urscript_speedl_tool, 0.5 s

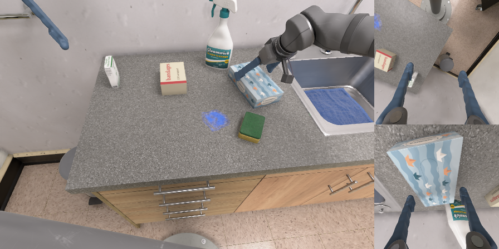R 251 444 584, -17 87 47, -94 0 -34, 124. L -321 209 344, 0 100 0, -91 0 -42, 124. Camera 509, 0 80 60, 100 0 0

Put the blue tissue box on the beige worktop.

speedl(in_tool([0.015, 0.000, 0.028, 0.00, 0.00, 0.00]), a=5) # right
rq_move(0) # right
speedl(in_tool([0.000, 0.000, 0.000, 0.00, 0.00, 0.00]), a=5) # left
rq_move(0) # left
